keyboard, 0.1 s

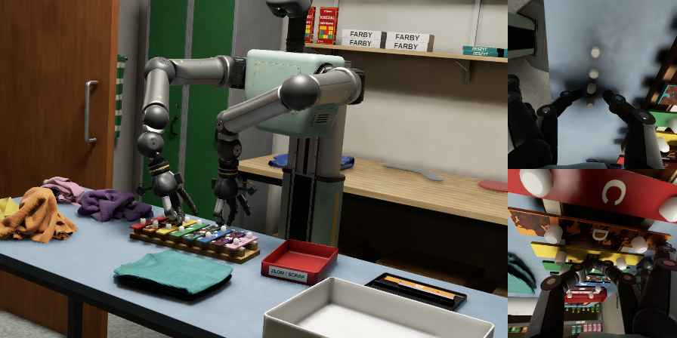R -177 519 1799, 41 91 -10, 23 0 97, 0, tips 0 -7 142, 23 93 137, 0 4 145, -23 84 142. L -44 546 1914, 2 100 5, -47 5 -88, 28, tips 0 25 145, 23 -102 130, 0 -20 147, -23 -99 132. Base. Camera 1380, 1 19 98, 100 -8 0

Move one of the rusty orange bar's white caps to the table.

R> a1 r9 j1 z21 thumb 0 -4 1 index 0 2 -2 middle 0 6 2 ring 0 4 -3 L> a2 r15 s4 i1 e1 j1 x3
